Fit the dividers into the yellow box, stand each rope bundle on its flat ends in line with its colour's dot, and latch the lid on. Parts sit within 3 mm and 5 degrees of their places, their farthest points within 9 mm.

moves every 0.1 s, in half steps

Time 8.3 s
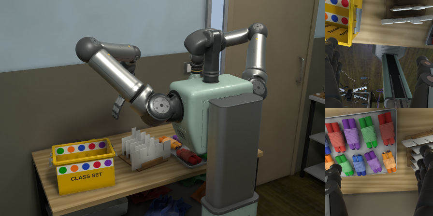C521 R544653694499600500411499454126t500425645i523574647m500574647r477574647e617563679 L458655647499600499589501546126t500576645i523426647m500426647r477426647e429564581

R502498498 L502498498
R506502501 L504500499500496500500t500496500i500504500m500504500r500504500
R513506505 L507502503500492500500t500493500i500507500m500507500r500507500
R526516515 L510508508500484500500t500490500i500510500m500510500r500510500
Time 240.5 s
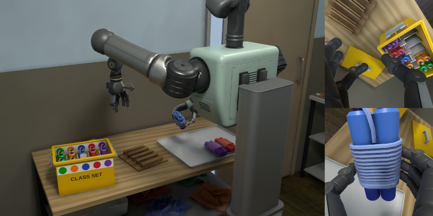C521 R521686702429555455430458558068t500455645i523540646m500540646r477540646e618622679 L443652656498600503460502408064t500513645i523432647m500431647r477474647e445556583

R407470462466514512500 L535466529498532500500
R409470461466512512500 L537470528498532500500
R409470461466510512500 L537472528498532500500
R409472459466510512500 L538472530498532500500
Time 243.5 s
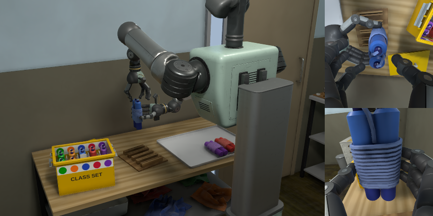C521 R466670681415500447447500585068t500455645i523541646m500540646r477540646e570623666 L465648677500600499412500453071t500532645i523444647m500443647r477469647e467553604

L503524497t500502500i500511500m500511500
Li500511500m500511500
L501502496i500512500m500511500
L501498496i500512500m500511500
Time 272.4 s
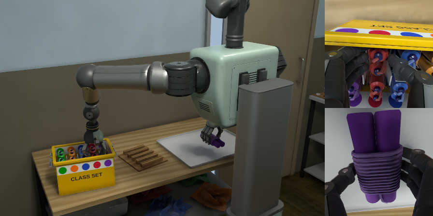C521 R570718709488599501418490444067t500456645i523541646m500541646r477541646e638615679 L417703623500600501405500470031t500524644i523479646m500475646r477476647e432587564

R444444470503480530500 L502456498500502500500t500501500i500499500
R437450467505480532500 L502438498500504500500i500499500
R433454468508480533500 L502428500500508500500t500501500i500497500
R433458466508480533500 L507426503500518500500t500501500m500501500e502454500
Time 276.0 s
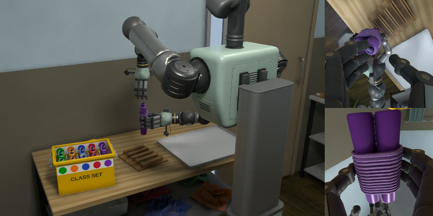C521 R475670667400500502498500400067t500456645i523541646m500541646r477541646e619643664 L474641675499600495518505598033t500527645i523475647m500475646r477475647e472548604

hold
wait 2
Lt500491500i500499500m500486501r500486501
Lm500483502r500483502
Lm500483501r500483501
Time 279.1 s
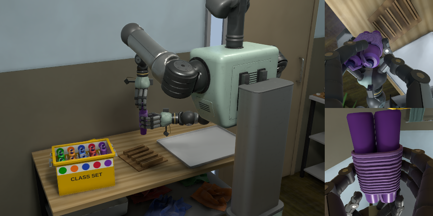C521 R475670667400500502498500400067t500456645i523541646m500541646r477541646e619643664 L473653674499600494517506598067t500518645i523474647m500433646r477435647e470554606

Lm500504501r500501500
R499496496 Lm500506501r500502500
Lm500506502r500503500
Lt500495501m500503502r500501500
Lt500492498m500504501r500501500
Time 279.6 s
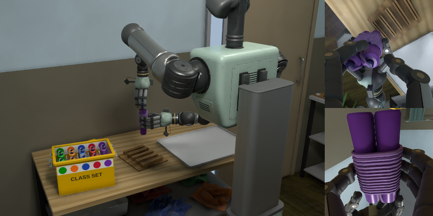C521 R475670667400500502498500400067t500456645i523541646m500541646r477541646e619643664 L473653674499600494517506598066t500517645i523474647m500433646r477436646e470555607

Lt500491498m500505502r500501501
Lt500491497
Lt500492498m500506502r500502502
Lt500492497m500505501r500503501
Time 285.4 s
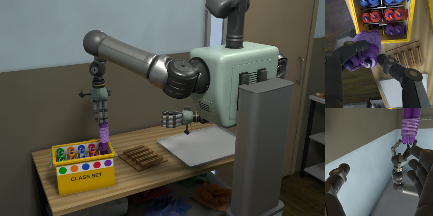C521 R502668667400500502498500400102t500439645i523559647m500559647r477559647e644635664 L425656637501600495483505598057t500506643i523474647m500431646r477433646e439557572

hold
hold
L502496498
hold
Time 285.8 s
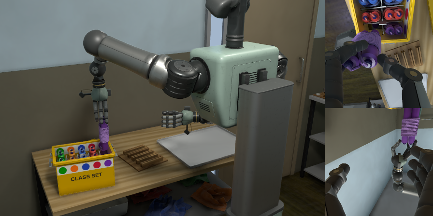C521 R502668667400500502498500400102t500439645i523559647m500559647r477559647e644635664 L425656637501600495483505598057t500506643i523474647m500431646r477433646e439557572

L502500498
L502508500
L502524502500502498500
L502544502502502498500e494538512
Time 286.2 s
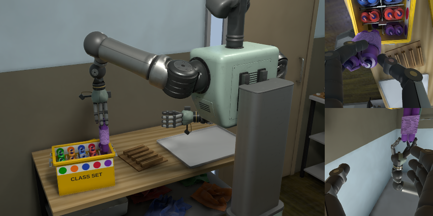C521 R502667667400500502498500400102t500439645i523559647m500559647r477559647e644635664 L426660638502600495484506599057t500506643i523474647m500431646r477433646e439558573

L502560502e492550512
L502570498500500500500e496554517
L502570498498500500500e501548520
L502572500498500498500e503554524
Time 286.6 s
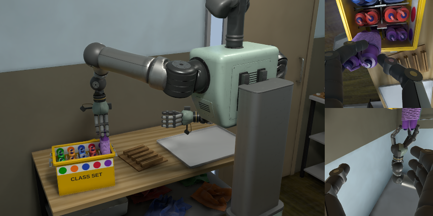C521 R502667667400500502498500400102t500439645i523559647m500559647r477559647e644635664 L426676638503600494484506599057t500506643i523474647m500431646r477433646e438569576

L500572502498500498500e509564529
L500572502496500499500e512560534
L500566502e516546533
L502558500498500500500
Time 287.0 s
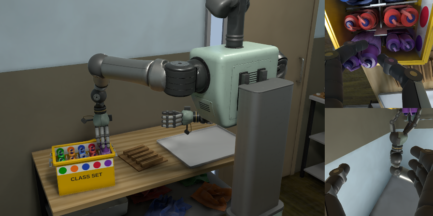C521 R502667667400500502498500400102t500439645i523559647m500559647r477559647e644635664 L425691639504600492484509598057t500506643i523474647m500431646r477433646e440580581

L503548495
L503536495
L501522494502500502500
L503512493
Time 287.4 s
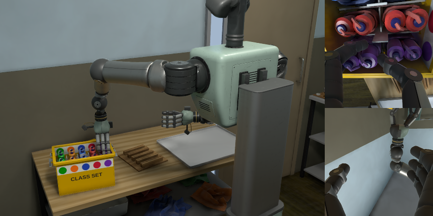C521 R502668667400500502498500400102t500439645i523559647m500559647r477559647e644635663 L425699638503600492484508598057t500506643i523474647m500431646r477433646e441586583

L503506495
L502500498502500500500
hold
L502496498
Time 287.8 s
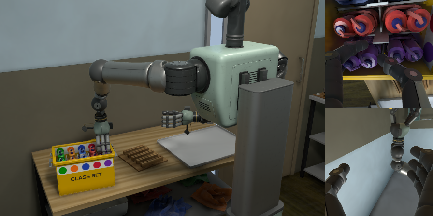C521 R502668667400500502498500400102t500439645i523559647m500559647r477559647e644635663 L426700638504600493484507599057t500506643i523474647m500431646r477433646e440587582

hold
L503498497
L505500497502504502500
L505504497502506502500
L503504497502504500500
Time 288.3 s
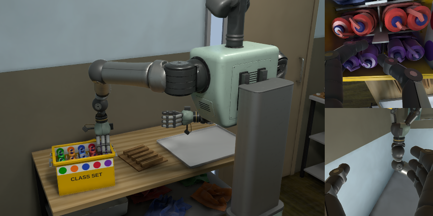C521 R502668667400500502498500400102t500439645i523559647m500559647r477559647e644635663 L426701638503600494487506599057t500506643i523474647m500431646r477433646e440586581

L503502497502502500500
hold
L501498496m500503501r500503500
Lm500506502
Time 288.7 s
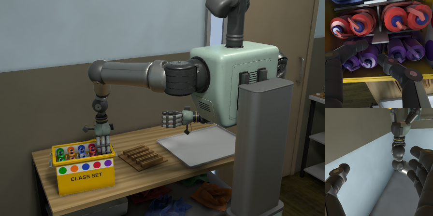C521 R502668667400500502498500400102t500439645i523559647m500559647r477559647e644635663 L426701638503600495488505599057t500506643i523474647m500431646r477434646e439587581

Lm500507502r500504501
Lr500506501
Lt500506502m500503502r500502502
Lt500508502m500502502
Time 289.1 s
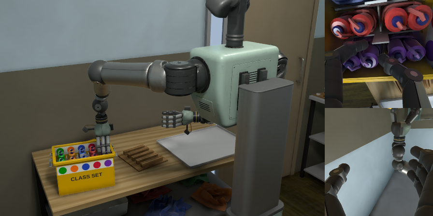C521 R502668667400500502498500400102t500439645i523559647m500559647r477559647e644635663 L426701638503600495487505599059t500509644i523474647m500432647r477434647e439587581

Lt500508502r500502502
Lt500507502m500498500r500500501
L502498500t500501500m500497499r500497499
Lt500498499r500495498
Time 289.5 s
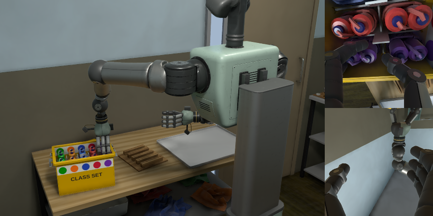C521 R502668667400500502498500400102t500439645i523559647m500559647r477559647e644635663 L426701638503600495488505599065t500514646i523474647m500431647r477434648e439587581

Lt500494498m500498499r500497498
Lt500494498
Lt500497499r500497498
Lt500500501
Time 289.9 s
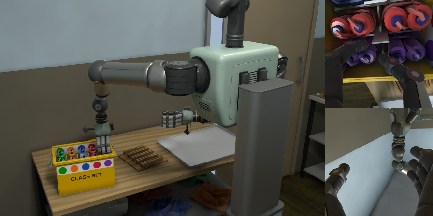C521 R502668667400500502498500400102t500439645i523559647m500559647r477559647e644635663 L426701638503600495488505599062t500509644i523474647m500430647r477434646e439587581

Lr500496499
Lr500497500
Lt500501500r500499500
hold
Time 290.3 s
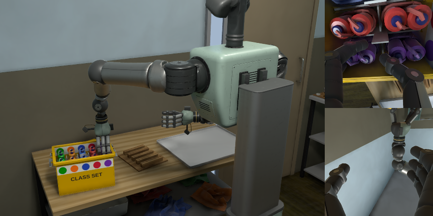C521 R502668667400500502498500400102t500439645i523559647m500559647r477559647e644635663 L426701638503600495488505599063t500510645i523474647m500430646r477434647e439587581

L501496496r500499500
L501492496
L501484496r500499501
L503476497r500498500
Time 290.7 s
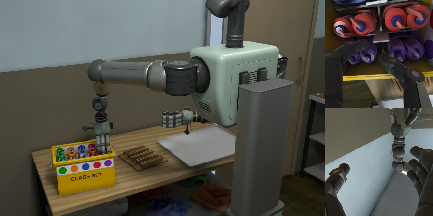C521 R502668667400500502498500400102t500439645i523559647m500559647r477559647e644635663 L426699638503600495487505599063t500511645i523474647m500430647r477435648e439586580

L503464497r500496499
L502456498r500495498
L502458498r500496498
L502466498r500499499
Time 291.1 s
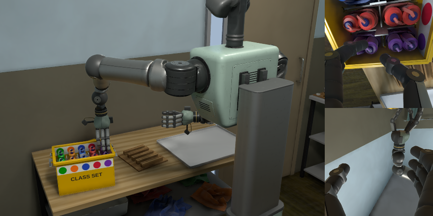C521 R502667666400500502498500400102t500439645i523559647m500559647r477559647e644635663 L426691637503600495488505599063t500511645i523474647m500430647r477431646e438581578

L502482498t500501500r500501500
L502494498r500502501
hold
hold
hold
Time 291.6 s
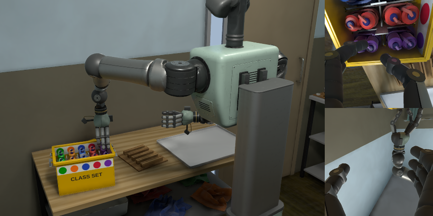C521 R502668667400500502498500400102t500439645i523559647m500559647r477559647e644635663 L426689637503600495488505599064t500511645i523474647m500430647r477432647e437580578

B507503500
B519507500
B531511501
B537514501
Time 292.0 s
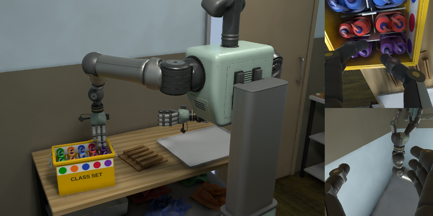C521 R495667672400499502498500400102t500439645i523559647m500559647r477559647e637635668 L419689642502600495487505599064t500511645i523474647m500430647r477433647e432580583

B536514501
B528510501
B515505501
hold
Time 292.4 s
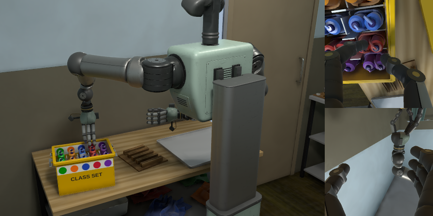C521 R483668680400500501499500400102t500439645i523559647m500559647r477559647e627635676 L407691650504600494487506599064t500511645i523474647m500430647r477433647e420579589

hold
hold
hold
hold
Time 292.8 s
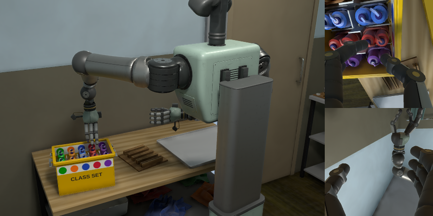C521 R486667678400500502498500400102t500439645i523559647m500559647r477559647e627635675 L410689648503600495487505599064t500511645i523474647m500430647r477433647e421580589

hold
hold
hold
hold
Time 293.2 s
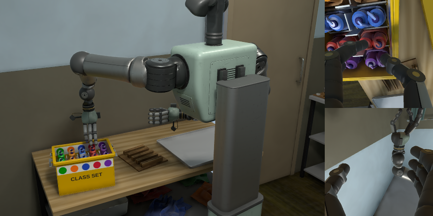C521 R485668678400500502498500400102t500439645i523559647m500559647r477559647e627635676 L409690649503600495487505599064t500511645i523474647m500430647r477433647e421580589

L503496495
L490498490500496500500
L475498479500492500500
L451498458500486502500
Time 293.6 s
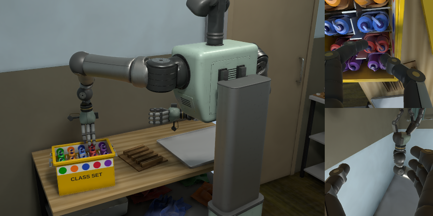C521 R485668678400500502498500400102t500439645i523559647m500559647r477559647e627635676 L406689646503600495483505598064t500511645i523474647m500430647r477433647e420580587

L432500437500480502500
L420502426500474502500
L417502424500474502500
L417502424500474502500e485522454
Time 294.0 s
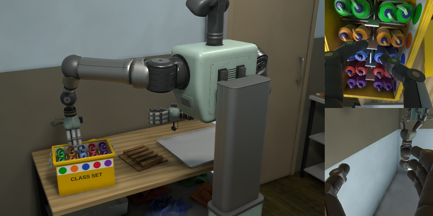C521 R485667678400500502498500400102t500439645i523559647m500559647r477559647e627635676 L388690630502600496465505594064t500511645i523474647m500430647r477433647e415580576

L422502429500476502500e489520461
L443502445498482502500
L464500467500488502500
L486498485
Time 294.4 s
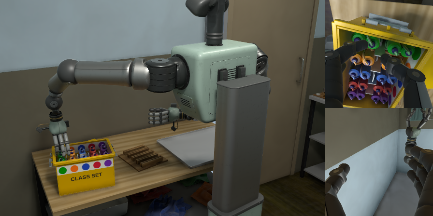C521 R485668678400500502498500400102t500439645i523559647m500559647r477559647e627635676 L377691620502600497454504589064t500511645i523474647m500430647r477433647e413583569

L499498494
hold
hold
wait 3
L502496502
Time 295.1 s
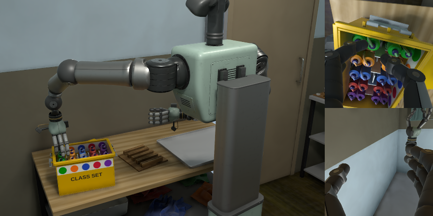C521 R485668678400500502498500400102t500439645i523559647m500559647r477559647e627635676 L376691620502600497454504589064t500511645i523474647m500430647r477433647e413583569

R502498500
hold
hold
hold
Lt500495498i500493501m500502500r500505501
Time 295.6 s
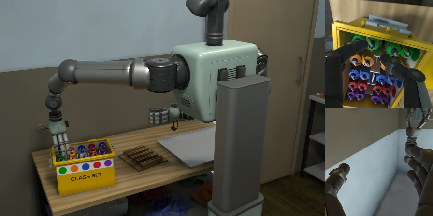C521 R485667678400500502498500400102t500439645i523559647m500559647r477559647e627635676 L376690621502600497454504589064t500511645i523474647m500430647r477433647e413583569

Lr500507502
Li500493501r500507502
Li500493500m500502500r500507501
Li500493501m500502500r500507501
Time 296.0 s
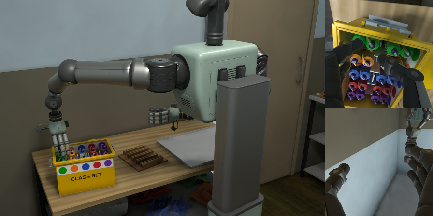C521 R485667678400500502498500400102t500439645i523559647m500559647r477559647e627635676 L376690620502600497454504589057t500507643i523465648m500433647r477441649e413583569

Lt500499500i500493500m500502500r500507501
Li500493500m500502500r500507501
Li500493500m500503500r500507501
Li500493500r500507501
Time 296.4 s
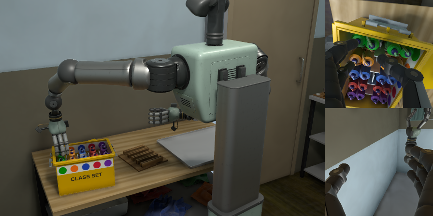C521 R485667678400500502498500400102t500439645i523559647m500559647r477559647e627635676 L376690620502600497454504589053t500506643i523457648m500436647r477449650e413583569

Li500493500m500503500r500507501
Li500494499m500503500r500507500
Li500494499r500507500
Li500495499m500503500r500498499
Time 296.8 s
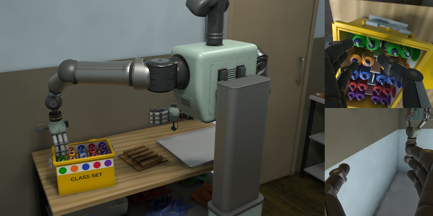C521 R485667678400500502498500400102t500439645i523559647m500559647r477559647e627635676 L376690620502600497454504589050t500506643i523450647m500439647r477457650e413583569

Li500495499r500506500
Lm500503500r500506500
Lr500507500
Lr500505500
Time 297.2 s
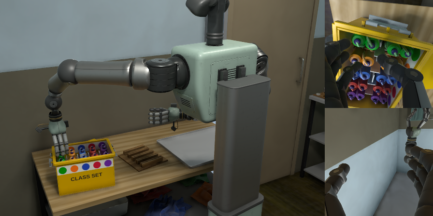C521 R485667678400500502498500400102t500439645i523559647m500559647r477559647e627635676 L376690620502600497454504589047t500506643i523446647m500442647r477462650e413583569

Lr500503499
hold
Lr500502499
Lr500502499
Lr500502499
Lr500502499
Lr500502499
Lr500502499
L503500497498498500500r500502499
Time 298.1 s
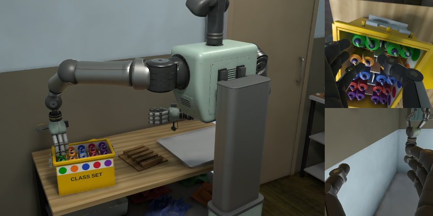C521 R485667678400500502498500400102t500439645i523559647m500559647r477559647e627635676 L376690620502600496454504589047t500506643i523446646m500442647r477468648e413583569

L503512497491500498500r500502499
L504528499485500497500r500502499
L507536503487500497500
L506538501489500498500
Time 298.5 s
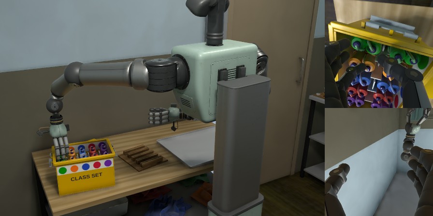C521 R485668678400500502498500400102t500439645i523559647m500559647r477559647e627635676 L377697620504599488454513588047t500506643i523446646m500442647r477470647e416588579

L503530497
L503520495
L503512495
L503508497
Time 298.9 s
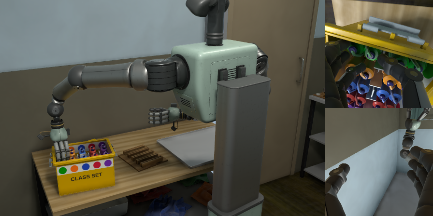C521 R485667678400500502498500400102t500439645i523559647m500559647r477559647e627635676 L377701620504599486454514587047t500506643i523446646m500442647r477470646e419592583

hold
hold
Lt500501501i500501501m500502500
Li500502501
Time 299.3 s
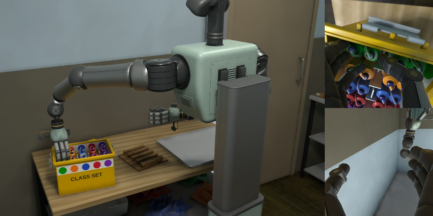C521 R485668678400500502498500400102t500439645i523559647m500559647r477559647e627635676 L377702620504599486454515587047t500506643i523445647m500442647r477470646e419593583

L502500498500498500500t500500501i500503501m500503500
L501500494500488500500t500500501
L502500489500482500500i500503500m500503500
L504500491500498500500
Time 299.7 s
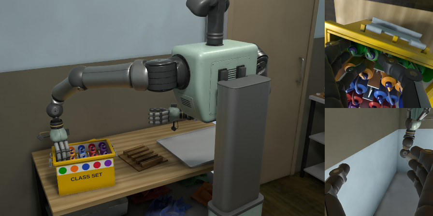C521 R485668678400500502498500400102t500439645i523559647m500559647r477559647e627635676 L377701619505599486447515584046t500507644i523446647m500443646r477470646e419593583

L507500494500516500500
L505500497500508500500t500499498i500499499m500499500
L501502496500492500500t500498498
L501502496500490500500i500498500m500499501
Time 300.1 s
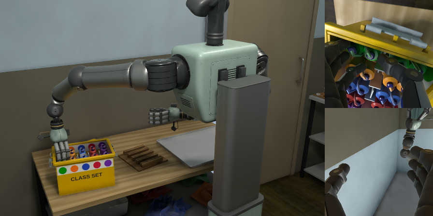C521 R485667678400500502498500400102t500439645i523559647m500559647r477559647e627635676 L377702619505599486449515585047t500506643i523445646m500442646r477470646e419593582

Lm500501501
L503496497500498500500i500501501
L503490497t500501501i500503501m500504501
L503474497
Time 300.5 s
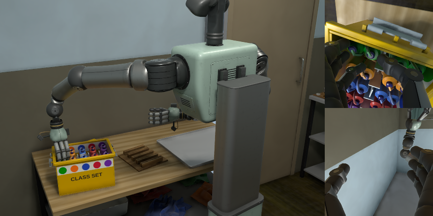C521 R485668678400500502498500400102t500439645i523559647m500559647r477559647e627635676 L377701619505599485448515584045t500506643i523446647m500443647r477470646e418593582

L502458498t500500501i500501500m500500499
L502442498m500499499
L503438497
L504456499
